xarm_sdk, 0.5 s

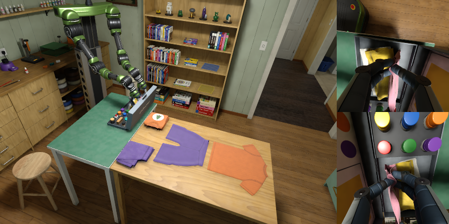R 751 -149 885, 0 0 -100, -93 -36 0, 0, tips 0 -5 142, 12 6 144, -12 6 145. L 683 6 886, 0 0 -100, 93 36 0, 0, tips 0 4 142, 12 -8 145, -12 -7 144. Base. Camera 1859 -1161 1895, -48 66 -58, 78 62 6
right.set_servo_cartesian([750.7, -149.4, 884.6, -180.0, -0.2, -69.1])
right.set_gripper_position(0)
right.move_thumb(0.0, -5.3, 141.9)
right.move_index(11.5, 6.3, 144.4)
right.move_middle(-11.5, 5.9, 144.6)
left.set_servo_cartesian([682.8, 6.4, 886.1, 180.0, 0.1, 111.0])
left.set_gripper_position(0)
left.move_thumb(0.0, 4.4, 141.8)
left.move_index(11.5, -7.6, 144.7)
left.move_middle(-11.5, -6.9, 144.4)
base.move(0.0, 0.0, 0.0)

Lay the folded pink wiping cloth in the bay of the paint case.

right.set_servo_cartesian([738.2, -153.8, 878.0, -180.0, -0.2, -69.2])
right.move_thumb(0.0, 12.2, 131.6)
right.move_index(11.5, -8.2, 137.5)
right.move_middle(-11.5, -9.0, 136.7)
left.set_servo_cartesian([668.8, 1.8, 878.2, 180.0, 0.2, 111.0])
left.move_thumb(0.0, -12.4, 131.4)
left.move_index(11.5, 8.0, 137.4)
left.move_middle(-11.5, 7.4, 137.4)
